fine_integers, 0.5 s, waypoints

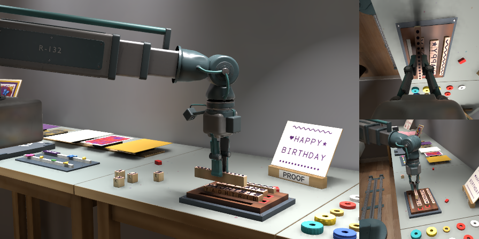R 455 -369 81, 0 0 -100, 100 -3 0, 11. Base. Camera -537 -1039 381, 77 61 -15, 62 -78 0
45467,-36942,8146,22566,21848,54,1087,0,0,0

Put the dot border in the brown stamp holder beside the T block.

42684,-40197,6297,22125,22347,-7,687,-9,-14,0
